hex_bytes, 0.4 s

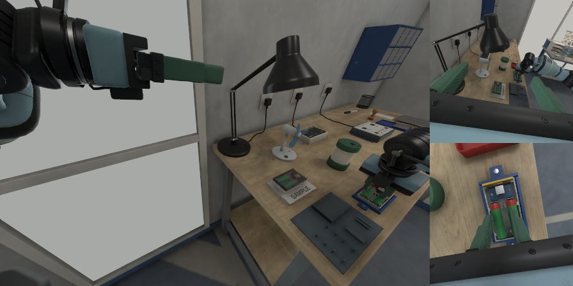R 523 382 306, 30 94 15, 46 0 -89, 31. L -31 27 249, 86 17 48, 49 -2 -87, 110. Base. Camera 422, 0 55 84, 100 0 0

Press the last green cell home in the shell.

7F47E2674800800800B71800800800800800800000800800800
